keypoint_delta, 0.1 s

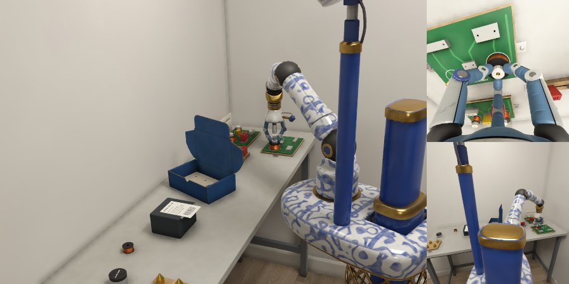R 233 785 1953, 0 100 0, -93 0 -38, 22, tips 0 -18 147, 17 9 147, -17 10 147. Base. Camera 1691, -2 37 93, 100 6 0

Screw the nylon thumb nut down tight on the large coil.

R500500500487500490513500508t500506496i492496495m508495496
